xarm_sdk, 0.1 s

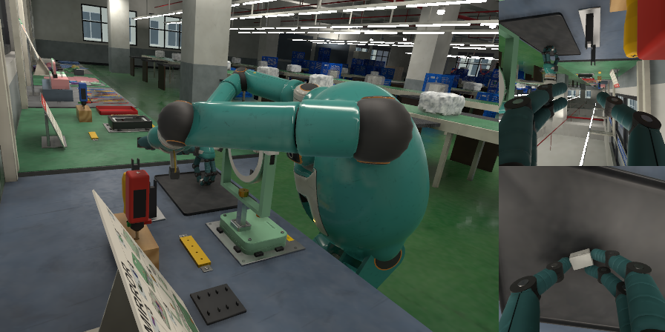R 418 -262 23, 0 0 -100, -56 83 0, 21, tips 0 -23 146, 12 20 147, -12 11 147. L 534 155 265, 13 -90 -42, 99 14 2, 40, tips 0 29 145, 12 -28 147, -12 -28 147. Base. Camera 499 920 483, -20 -93 -31, -98 18 9
right.set_servo_cartesian([418.3, -261.6, 22.7, -179.8, 0.0, -145.7])
right.set_gripper_position(142)
right.move_thumb(0.0, -22.7, 146.1)
right.move_index(11.5, 20.1, 146.8)
right.move_middle(-11.5, 11.0, 146.8)
left.set_servo_cartesian([534.1, 154.7, 265.3, 177.9, 65.0, 96.1])
left.set_gripper_position(270)
left.move_thumb(0.0, 29.1, 145.3)
left.move_index(11.5, -28.0, 146.7)
left.move_middle(-11.5, -27.9, 146.6)
base.move(0.0, 0.0, 0.0)

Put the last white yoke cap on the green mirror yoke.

right.set_servo_cartesian([418.2, -261.6, 22.6, -179.8, 0.0, -145.7])
right.set_gripper_position(121)
right.move_thumb(0.0, -22.2, 145.9)
right.move_index(11.5, 19.3, 146.8)
right.move_middle(-11.5, 6.0, 146.8)
left.set_gripper_position(268)
left.move_thumb(0.0, 29.2, 145.3)
left.move_index(11.5, -28.1, 146.6)
left.move_middle(-11.5, -27.5, 146.5)
